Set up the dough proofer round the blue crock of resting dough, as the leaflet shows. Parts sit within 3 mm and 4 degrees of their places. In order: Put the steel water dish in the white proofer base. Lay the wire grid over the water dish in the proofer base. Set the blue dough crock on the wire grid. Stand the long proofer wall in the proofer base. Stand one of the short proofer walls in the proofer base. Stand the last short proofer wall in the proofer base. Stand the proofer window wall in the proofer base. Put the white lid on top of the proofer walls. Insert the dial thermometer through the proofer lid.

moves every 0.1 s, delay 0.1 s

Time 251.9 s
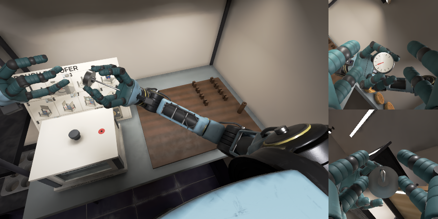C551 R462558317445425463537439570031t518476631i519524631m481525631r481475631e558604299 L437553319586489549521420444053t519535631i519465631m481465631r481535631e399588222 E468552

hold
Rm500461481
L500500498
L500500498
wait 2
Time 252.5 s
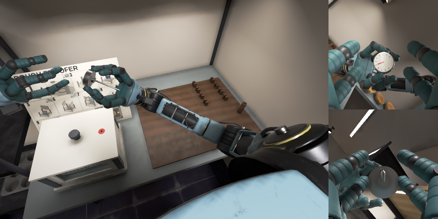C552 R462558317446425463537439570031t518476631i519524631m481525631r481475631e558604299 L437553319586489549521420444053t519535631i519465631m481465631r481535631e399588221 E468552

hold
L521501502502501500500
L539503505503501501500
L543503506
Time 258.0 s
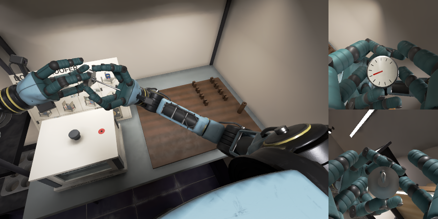C552 R462558317446425463537439569056t518463631i519536631m481527630r481473630e558604299 L453555322587488548521422442031t519524631i519476631m481473632r481526632e404591225 E468552

Rm500501500r500497501 Lr500488497
Rm500503500r500495500 Lm500516495
Rm500504501r500493500 Lm500516495r500487497
Rm500506501r500494500 Lr500486497
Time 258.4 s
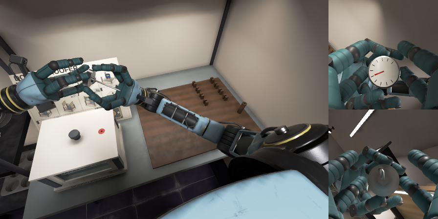C552 R462558317446425463537439570056t518463631i519536631m481529630r481470631e558604299 L454555322587488547521422442031t519524631i519476631m481475631r481527631e404591225 E468552

Rm500506501 Lm500517496r500485497
Lr500485496
Rm500503500 Lr500484496
Lr500483496
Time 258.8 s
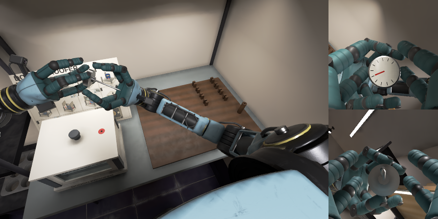C552 R462558317446425463537439570056t518463631i519536631m481535631r481464631e558604299 L454555322587488547521422442031t519524631i519476631m481475631r481528632e404591225 E468552

Lm500517495r500482495
R503502500
R506507503 Lr500481495
R512514506
R516521509 Lr500480495
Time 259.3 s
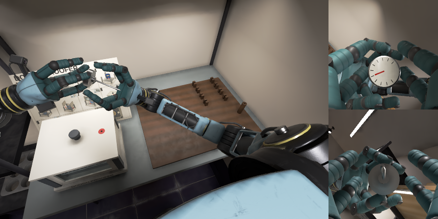C552 R463560318445425463537439570056t518463631i519536631m481536631r481464631e559604299 L454555322587488547521422442031t519524631i519476631m481475631r481527632e404591225 E468552

R520526512 Lm500518495r500480494
R523530514e506501496 Lr500479494
R530530515 Lm500518494
R539527516 Lr500479493
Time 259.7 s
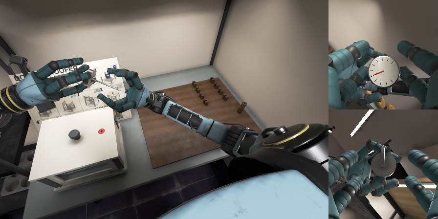C552 R469569322445425463537439570056t518463631i519536631m481536631r481464631e562605297 L453555322587488547521422442031t519524631i519476631m481475632r481527632e404591225 E468552

R549520514 Lm500519494r500478493
R559513511
R561507506 Lr500478493
R558502502 Lm500520493
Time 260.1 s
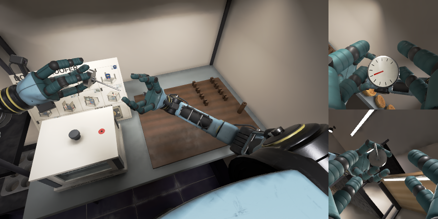C552 R486576327445425463537438569056t518463631i519536631m481536631r481464631e573602296 L454555322587488547521422442031t519524631i519476631m481474632r481526631e404591225 E468552

R544500499 Lr500477493
R525499498 Lm500521493
R510499498
Lr500477492
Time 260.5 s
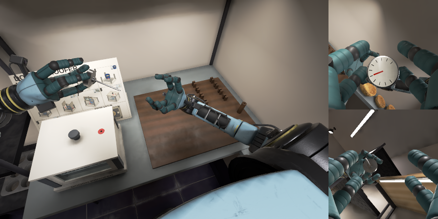C552 R499576328445425463537438570056t518463631i519536631m481536631r481464631e580600294 L453555322587488547521422442031t519524631i519476631m481474631r481526631e403591225 E468552

Lm500522492r500476492
hold
Lm500523492
hold
R499499498 Lr500475492
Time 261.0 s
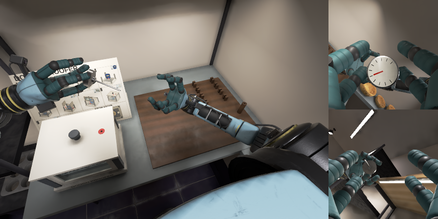C552 R500576328446425463537439570056t518463631i519536631m481536631r481464631e581600294 L453555322587488547521422442031t519524631i519476631m481474631r481526631e403591225 E468552

Lm500524492
hold
Lm500525491r500475491
R500499498
Lr500474491
Lm500526491
L500500498501500501500
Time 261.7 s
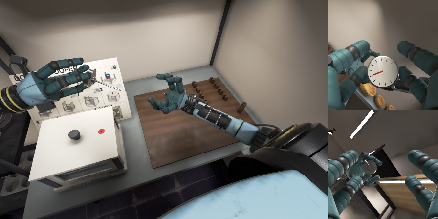C552 R499576328446425463537439570056t518463631i519536631m481536631r481464631e581600294 L453555322587488547521422442031t519524631i519476631m481474631r481525631e403591225 E468552

L498502498503502506500r500474490
L497505498505504512500m500527490
L496509497507506516500r500473490
L496513497508507518500
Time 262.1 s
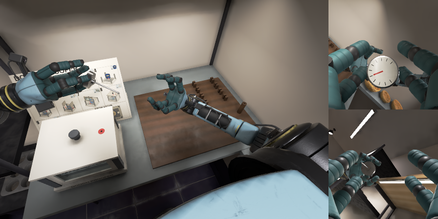C552 R499576328446425463537439570056t518463631i519536631m481536631r481464631e581600294 L453557322590495544527427437031t519524631i519476631m481474631r481525631e402589227 E468552

L496516497508507518500m500528490
L496519497508507519500
L496520497508507519500
L495520497508507519500m500529489r500472489
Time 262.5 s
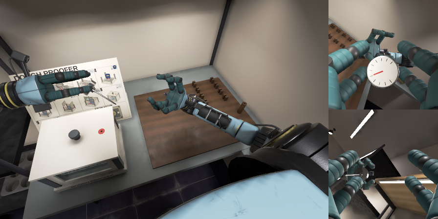C552 R499576328446425463537439570056t518463631i519536631m481536631r481464631e581600294 L452563321592511537536440428031t519524631i519476631m481474631r481525631e401585229 E468552

L496520497508507519500
L496520497508507519500
L496521497508507519500m500530489
L496521497508507519500
